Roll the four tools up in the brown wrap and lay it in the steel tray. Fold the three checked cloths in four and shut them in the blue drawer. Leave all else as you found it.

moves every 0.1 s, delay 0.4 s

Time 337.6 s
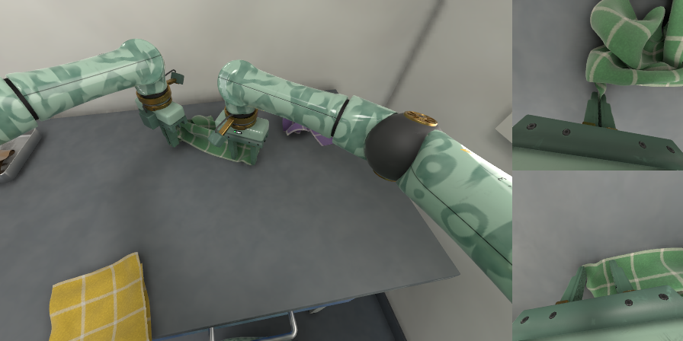C552 R493615349500600500406500534043e551557306 L446610361500600500582500443002e407547301 E500552

hold
R501502499500500500495
hold
hold
hold
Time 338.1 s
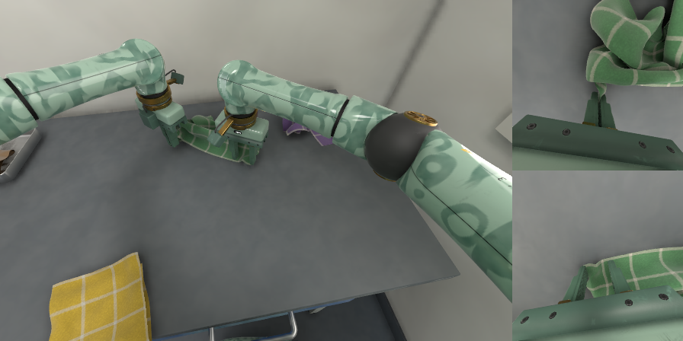C552 R493615349500600500406500535038e551557305 L446610361500600500582500443002e407547301 E500552

R501502500499500500494
hold
R500502500500500500500
hold
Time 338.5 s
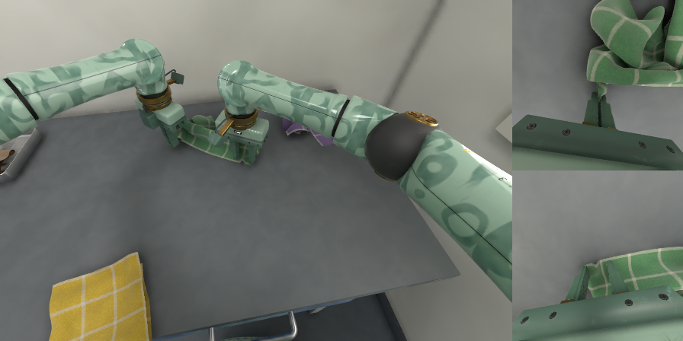C552 R493615349500600501406500535033e551557305 L446610361500600500582500443002e407547301 E500552

R501502499500500500495
hold
hold
hold
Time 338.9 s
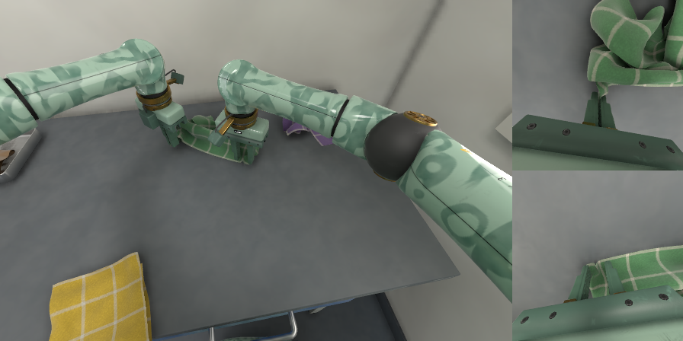C552 R493615349500600500406500535027e551557305 L446610361500600500582500443002e407547301 E500552

R500502499500500500495
hold
hold
hold
R501502499500500500494
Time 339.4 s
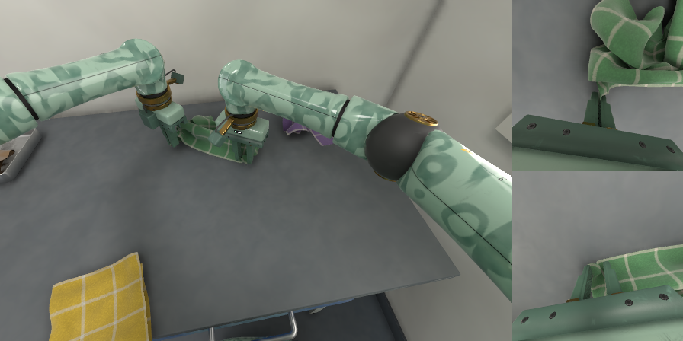C552 R493615349500600500406500535022e551557305 L446610361500600500582500443002e407547301 E500552

hold
hold
hold
R500502500499500500494
R500502500499500500494
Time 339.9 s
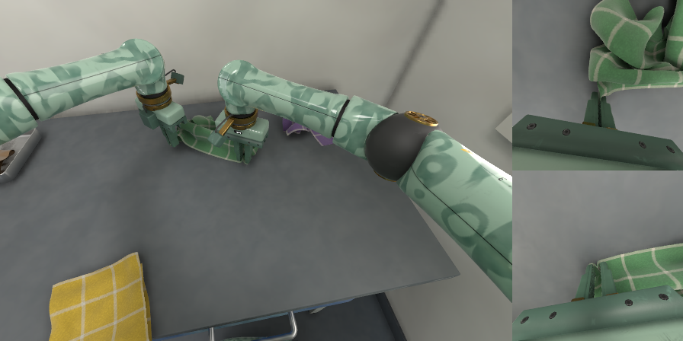C552 R493615349500600500406500534012e551557305 L446610361500600500582500443002e407547301 E500552

hold
hold
hold
hold
